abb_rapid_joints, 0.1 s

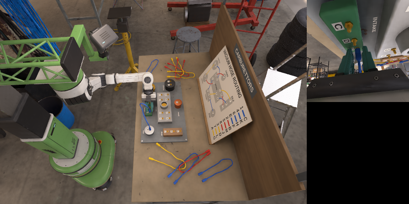R joints -102 49 98 96 -85 -90 93, 636 142 59, 0 -59 -81, 100 0 0, 24. Torso joints 484. Base. Camera 730 -493 1125, -5 55 -84, 100 0 -7
MoveAbsJ [-102.4,49.4,97.8,95.9,-84.7,-90.2,93.4], vmax, fine, tool0;
g_MoveTo 23.7;
Set_torso [483.8];
Set_base [0.0,0.0,0.0];

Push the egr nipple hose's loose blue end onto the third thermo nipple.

g_MoveTo 26.1;
Set_base [-0.2,0.0,0.0];
